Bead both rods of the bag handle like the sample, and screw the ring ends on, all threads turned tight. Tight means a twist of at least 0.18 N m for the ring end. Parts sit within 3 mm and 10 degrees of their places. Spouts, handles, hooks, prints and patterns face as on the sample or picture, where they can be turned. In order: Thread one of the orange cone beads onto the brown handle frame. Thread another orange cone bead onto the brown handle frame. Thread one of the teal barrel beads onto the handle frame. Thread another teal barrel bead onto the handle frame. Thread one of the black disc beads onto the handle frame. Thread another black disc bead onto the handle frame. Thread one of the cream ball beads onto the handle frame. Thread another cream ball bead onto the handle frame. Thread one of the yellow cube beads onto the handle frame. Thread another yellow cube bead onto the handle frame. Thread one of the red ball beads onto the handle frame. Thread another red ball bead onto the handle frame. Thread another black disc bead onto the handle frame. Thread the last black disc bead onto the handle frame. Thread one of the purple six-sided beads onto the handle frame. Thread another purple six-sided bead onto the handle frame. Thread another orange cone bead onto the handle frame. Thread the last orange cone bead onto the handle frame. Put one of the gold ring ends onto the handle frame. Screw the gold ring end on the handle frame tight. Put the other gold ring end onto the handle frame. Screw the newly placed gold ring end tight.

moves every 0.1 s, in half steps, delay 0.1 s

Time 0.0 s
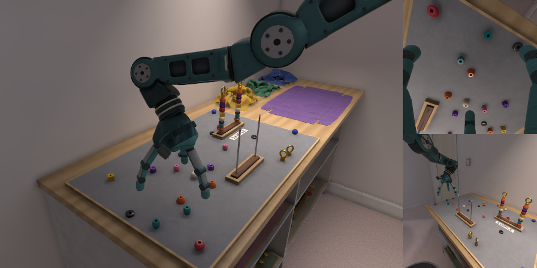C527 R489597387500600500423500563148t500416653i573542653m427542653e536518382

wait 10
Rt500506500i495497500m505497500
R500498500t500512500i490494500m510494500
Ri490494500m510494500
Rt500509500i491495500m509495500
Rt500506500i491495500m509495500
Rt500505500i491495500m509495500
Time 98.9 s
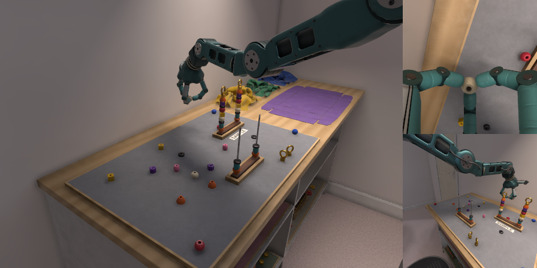C527 R491595516495598518568517429019t500482636i515509636m485509636e543537438

R500460500i497497498m503497498e500460500
R500464500i497497498m503497498e500460500
R500460500i497497498m503497498e500460500
R500462500i497497498m503497498e500460500
R500460500i497497498m503497498e500460500
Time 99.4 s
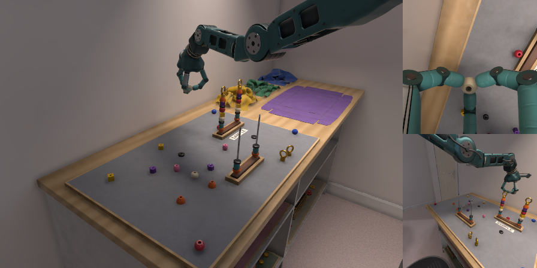C527 R491583516495598518568517429019t500482636i515509636m485509636e543525438

R500462500i497497498m503497498e499460499
R500460500i497497498m503497498e499460499
R501462499i497497498m503497498e499460499
R501458499i497497498m503497498e499458499
R500460500i497497498m503497498e500456500
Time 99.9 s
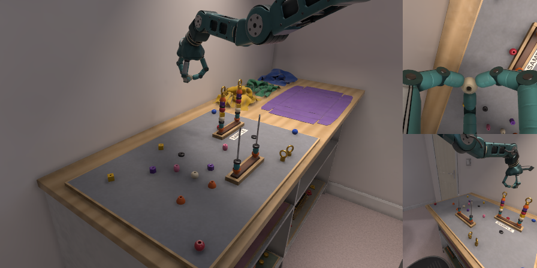C527 R491573516495598518568516429019t500482636i515509636m485509636e543514438

R500466500i497497498m503497498e499456501
R499476499i497497498m503497498e500464500
Ri497497498m503497499e499480499
Rt500503498i497497498m502497499
R500500500i497497498m503497498
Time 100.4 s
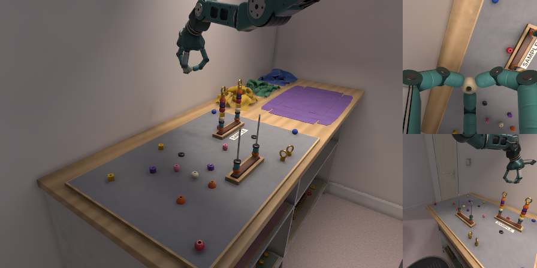C527 R491567516495598518568517429019t500482636i515509636m485509636e543507438

Ri497497498m503496498
Ri497497498m503496498
Ri497497498m503496498
R506494495i497497498m503496498
R514490485501498499500i497497498m503496498
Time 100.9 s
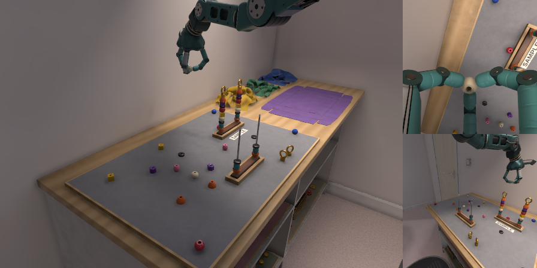C527 R492566516495598518568516429019t500482636i515509636m485509636e543508438

R527494468501496499500i497497498m502496498
R543500449500496500500i498497498m502496498
R556504434499496501500i498497498m502496498
R568504423500494500500i498497498m502496498
R573506417499494499500i497496498m502496498
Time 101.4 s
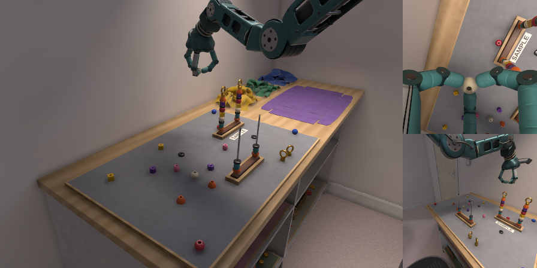C527 R501566504494598519571517431019t500482636i515509636m485509636e551524429

R576508414499494499500i497496499m502496498
R575508415499494499500i498496499m502496498
R576510414499494499500i498496498m502496498
R573510414497494500500i498496498m502496498
R575512412497492500500i498496498m502496498
